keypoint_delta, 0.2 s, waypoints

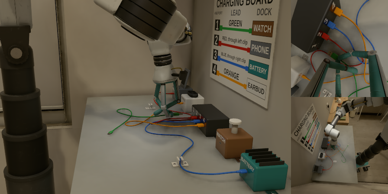R 92 352 957, 16 99 2, -97 16 -17, 31, tips 0 53 154, 6 -2 168, -5 -3 168. Base. Camera 362, 0 27 96, 100 0 0

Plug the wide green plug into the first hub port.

R519503502505499502496502501t500500500i484499492m514500493 B500500500
